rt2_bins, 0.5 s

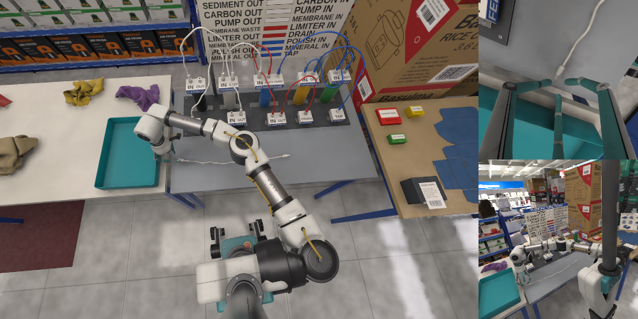R 563 260 814, 0 0 -100, -98 22 0, 33, tips 0 -23 199, 20 11 199, -20 12 199. Base. Camera 154 -8 1740, 35 -6 -93, -16 -99 0

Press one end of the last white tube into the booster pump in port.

0 127 116 103 128 127 126 207 128 128 128 128 128 128 128 128 128 128 128 128
